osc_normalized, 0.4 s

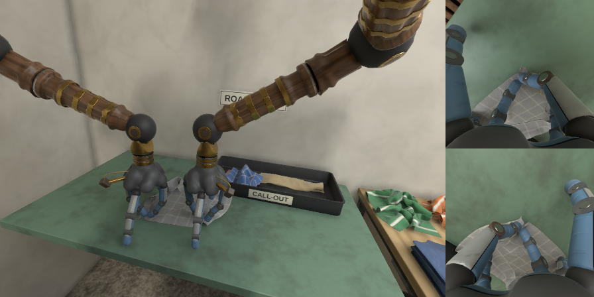R 500 -18 34, 0 0 -100, -12 99 0, 0, tips 0 -8 179, 115 0 177, -1 11 180, -115 0 177. L 474 167 19, 0 0 -100, -14 99 0, 1, tips 0 11 178, 126 0 171, 0 -10 177, -125 0 172. Base. Camera -42 -196 485, 90 22 -36, 26 -96 6

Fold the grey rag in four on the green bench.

[0.000, 0.000, 0.000, 0.000, 0.000, 0.000, 1.00, 0.000, 0.000, 0.000, 0.000, 0.000, 0.000, 0.000, 0.000, 0.000, 0.000, 0.000, 0.000, -0.001, 0.004, 0.035, 0.000, 0.000, 0.000, 0.51, 0.000, 0.068, -0.009, 0.054, 0.000, -0.041, 0.000, -0.054, 0.008, -0.052, 0.000, -0.040, 0.000, 0.000, 0.000]
